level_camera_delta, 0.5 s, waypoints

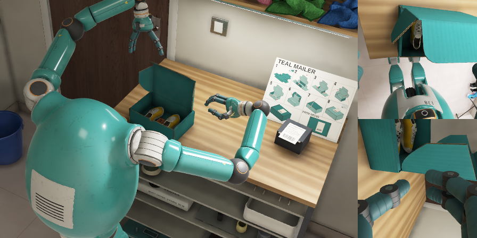R 202 1222 1547, -78 39 50, -33 -92 21, 18, tips 0 -18 145, 12 17 146, -12 18 146. L -78 1066 1713, 15 97 -22, 85 -23 -47, 126, tips 0 75 145, 12 -74 147, -12 -74 147. Base. Camera 2261, 4 64 77, 100 -6 0

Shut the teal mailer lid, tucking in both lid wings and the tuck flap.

R467505522500500500503t500498500i500501501m500500500 L552549489497500493500i500500500m500500500 B500500500
